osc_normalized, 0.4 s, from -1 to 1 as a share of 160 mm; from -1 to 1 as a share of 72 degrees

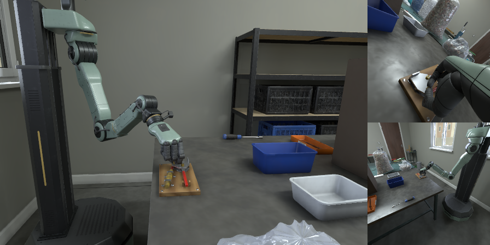R 458 -505 30, 11 -10 -99, 37 -92 14, 0, tips 22 43 128, 25 67 131, 8 54 76, -14 51 67. Base. Camera 316 -1266 361, 22 95 -22, 97 -22 1

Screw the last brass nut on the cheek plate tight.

[-0.010, 0.010, -0.004, 0.048, -0.043, -0.438, 1.00, 0.000, 0.000, 0.000, 0.000, 0.000, 0.000, 0.000, 0.000, 0.000, 0.000, 0.000, 0.000, 0.000, 0.000, 0.000]
